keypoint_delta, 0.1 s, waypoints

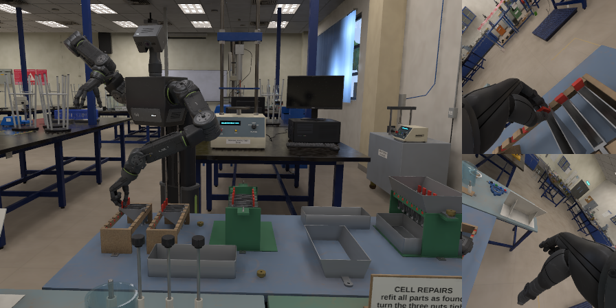R -584 66 1532, 0 100 0, -54 0 -84, 81, tips 13 -10 103, 18 89 104, 3 90 105, -11 90 102, -24 88 86. L -427 441 1389, 13 99 0, 99 -13 -3, 2, tips 13 -31 105, 20 -45 106, 6 -45 105, -8 -34 54, -18 -33 48. Base. Camera 562, 0 17 99, 100 -1 0

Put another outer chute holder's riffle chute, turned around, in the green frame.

R500500500500500500500500500 L503415499499499500508499499t502483493i497508496m499508496r500500498l501500498 B500500500
